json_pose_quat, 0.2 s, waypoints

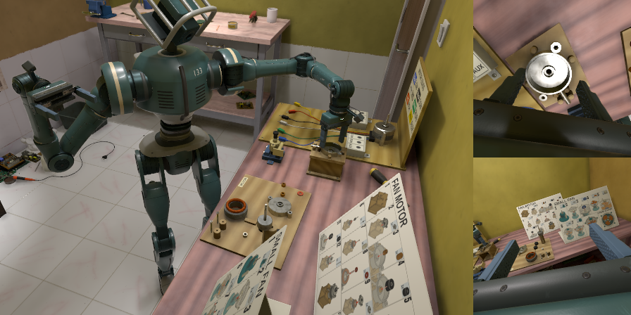R 282 -351 380, 85 53 -7, 53 -85 -2, 110. L 410 479 133, 3 -1 -100, 1 -100 1, 80. Base. Camera 1212 -329 804, -73 37 -57, 44 90 3
{"right": {"position": [0.282, -0.351, 0.380], "rotation": [0.194, -0.705, -0.195, -0.654], "gripper": 0.110}, "left": {"position": [0.410, 0.479, 0.133], "rotation": [0.006, 1.000, 0.004, 0.015], "gripper": 0.080}, "base": [0.000, 0.000, 0.000]}

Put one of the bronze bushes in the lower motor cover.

{"right": {"position": [0.282, -0.352, 0.380]}, "left": {"position": [0.419, 0.403, 0.139], "rotation": [-0.004, 0.992, 0.081, 0.097], "gripper": 0.026}}
